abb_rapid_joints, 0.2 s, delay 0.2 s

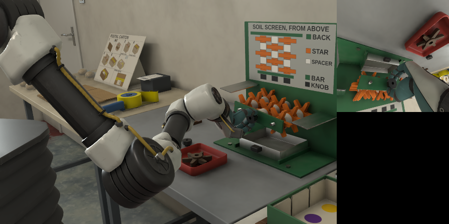R joints -1 37 100 10 -43 -112, 524 -507 125, 81 -59 -1, 29 40 -87, 22, tips 14 29 124, 23 65 125, 6 67 125, -10 43 56, -22 41 51. Torso joints 365. Base. Camera -504 -651 480, 89 34 -30, 33 -94 -8
MoveAbsJ [-0.6,37.0,100.1,9.8,-43.1,-112.0], vmax, fine, tool0;
g_MoveTo 22.4;
Set_thumb [14.2,28.5,124.1];
Set_index [23.3,65.1,124.8];
Set_middle [5.5,66.7,125.1];
Set_ring [-10.0,43.2,55.8];
Set_little [-21.7,41.3,50.7];
Set_torso [365.0];
Set_base [0.0,0.0,0.0];

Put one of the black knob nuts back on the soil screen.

MoveAbsJ [0.7,35.7,99.8,8.1,-45.9,-115.2], vmax, fine, tool0;
g_MoveTo 30.2;
Set_thumb [14.2,23.7,124.2];
Set_index [22.8,69.6,125.1];
Set_middle [5.5,71.3,125.2];
Set_ring [-10.1,43.4,55.6];
Set_little [-21.4,41.3,50.7];
Set_base [-0.1,0.0,0.0];
